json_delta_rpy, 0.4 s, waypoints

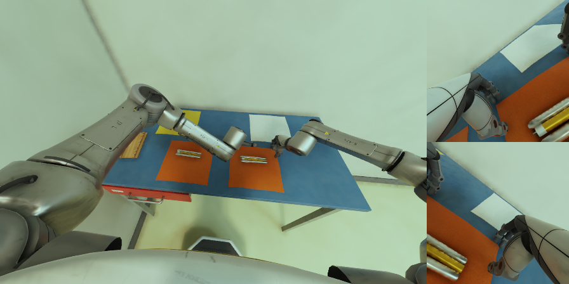R 625 -280 163, 3 0 -100, 100 -1 3, 41, tips 14 21 134, 27 80 136, 6 76 135, -11 80 132. L 634 -57 160, 2 0 -100, -100 0 -2, 49, tips 13 -19 134, 25 -83 136, 7 -84 135, -12 -84 132. Base. Head 6 50. Camera 133 6 795, 64 7 -77, 11 -99 0

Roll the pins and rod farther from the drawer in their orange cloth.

{"right": {"position": {"x": -1.0, "y": 0.8, "z": -1.2}, "grip": 0.48, "thumb": {"thumb_x": -1.0, "thumb_y": -3.7, "thumb_z": -0.3}, "index": {"index_x": -1.6, "index_y": 3.4, "index_z": -1.3}, "middle": {"middle_x": 0.0, "middle_y": 7.4, "middle_z": 0.6}, "ring": {"ring_x": 0.0, "ring_y": 4.8, "ring_z": -0.4}}, "left": {"position": {"x": -2.4, "y": -1.7, "z": -1.1}, "grip": 0.48, "thumb": {"thumb_x": 0.2, "thumb_y": 0.6, "thumb_z": 0.0}, "index": {"index_x": 0.0, "index_y": -0.3, "index_z": 0.0}, "middle": {"middle_x": 0.0, "middle_y": -0.3, "middle_z": 0.0}, "ring": {"ring_x": 0.0, "ring_y": -0.3, "ring_z": 0.0}}, "base": {"forward": -0.1, "left": 0.0, "turn_left": 0.0}, "head": {"pan": 0.1, "tilt": 0.0}}
